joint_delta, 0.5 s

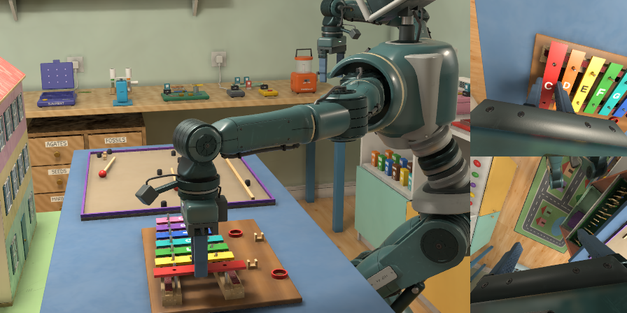R joints 137 59 -110 121 -59 97 -121, 340 -241 228, 0 0 -100, 0 100 0, 110. L joints 82 110 -86 47 -86 89 -18, 88 805 67, 1 1 -100, 69 -72 0, 25. Torso joints 249. Base. Camera -480 1554 505, 53 -80 -26, -84 -55 -2

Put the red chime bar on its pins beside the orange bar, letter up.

R500496501499501500502500 L510494464491516480495475 B500500500
